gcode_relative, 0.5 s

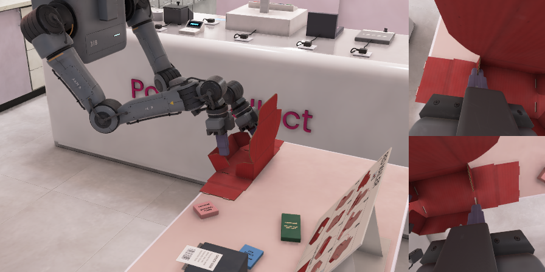R 599 -101 85, 19 0 -98, -1 -100 0, 0. L 662 91 47, 62 0 -79, 0 -100 0, 2. Base. Camera 1163 -1378 795, -40 81 -43, 89 45 1

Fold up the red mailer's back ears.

T1 G91 G1 X29.7 Y1.2 Z-18.0 A0.1 B6.2 C-0.1 S0.0
T2 G91 G1 X0.0 Y0.0 Z0.0 A0.0 B0.0 C0.0 S0.0
